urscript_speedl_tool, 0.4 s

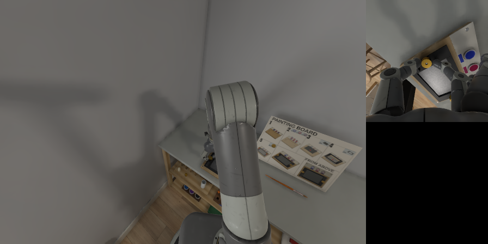R 184 759 478, 2 100 1, 95 -2 31, 28, tips 0 -27 176, 30 124 157, 0 25 178, -30 121 160. Base. Camera 808, 0 68 73, 100 0 0

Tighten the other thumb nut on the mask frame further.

speedl(in_tool([0.000, 0.000, 0.000, 0.01, -0.02, 1.07]), a=5)
rq_move(242)
set_thumb([0.000, 0.015, 0.000])
set_index([0.000, 0.003, -0.001])
set_middle([0.000, -0.015, 0.000])
set_ring([0.000, 0.000, 0.000])
set_base([0.000, 0.000, 0.000])
